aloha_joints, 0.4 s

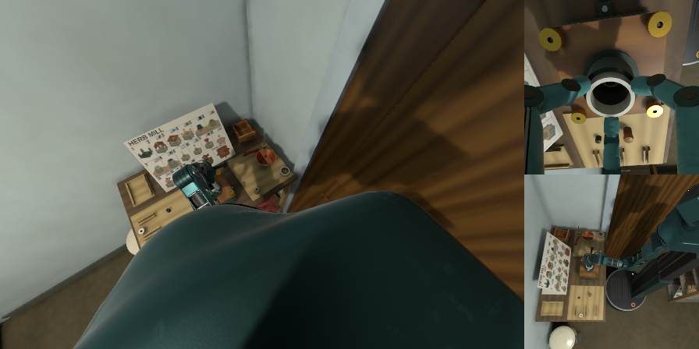R joints -5 7 112 -25 -86 -144, 461 -10 951, 1 1 -100, -81 59 0, 49, tips 0 -34 152, 27 16 152, -29 17 152. Torso joints 787. Base. Camera 83 -34 1662, 38 -25 -89, -55 -84 0
[-0.090, 0.120, 1.949, -0.430, -1.502, -2.518, 0.33, 0.000, -0.034, 0.152, 0.027, 0.016, 0.152, -0.029, 0.017, 0.152, 0.787, 0.000, 0.000, 0.000]

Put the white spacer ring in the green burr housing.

[-0.090, 0.121, 1.949, -0.430, -1.503, -2.518, 0.36, 0.000, -0.035, 0.152, 0.031, 0.017, 0.152, -0.031, 0.018, 0.152, 0.787, 0.000, 0.000, 0.000]
